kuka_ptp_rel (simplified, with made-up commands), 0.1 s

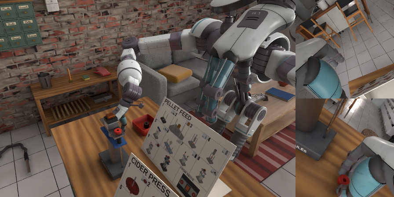R joints 101 47 -98 114 -142 66 -102, 708 -122 30, 1 0 -100, 100 5 1, 19, tips 22 37 153, 34 76 154, 8 75 154. L joints 122 67 -53 92 73 -103 28, 679 524 576, 0 0 -100, -98 -19 0, 119, tips 21 14 152, 30 -130 154, 6 -130 154. Torso joints 478. Base. Camera 989 773 793, -40 -76 -51, -87 48 -3

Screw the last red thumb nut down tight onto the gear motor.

R: PTP_REL {A1 0.98, A2 0.27, A3 0.63, A4 0.61, A5 1.38, A6 0.82, A7 -0.62}
R: GRIP(3.8)
